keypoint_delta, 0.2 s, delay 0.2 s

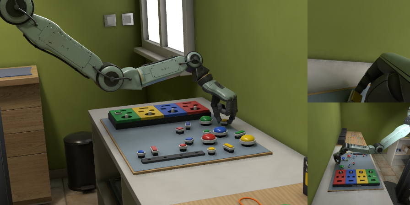R 254 528 1834, 0 100 0, 89 0 -45, 10, tips 20 35 148, 21 76 150, 8 53 86, -13 48 76. Base. Camera 572, -1 24 97, 100 5 0

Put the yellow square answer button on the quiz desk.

R458454521508500493491500505t501513497i502488497m500500494r500501495 B500500500
